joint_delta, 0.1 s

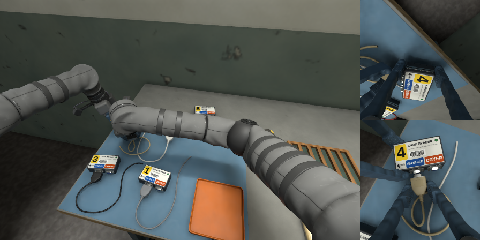R joints 65 6 -77 85 67 -100 -85, 624 80 883, 52 9 -85, 16 -99 0, 30. L joints 86 21 -98 55 127 -83 155, 693 129 887, 5 -25 -97, 98 19 0, 59. Camera 101 -17 1432, 71 -15 -68, -20 -98 0

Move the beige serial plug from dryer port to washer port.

R502498501494499504494471 L500501501501500500500490
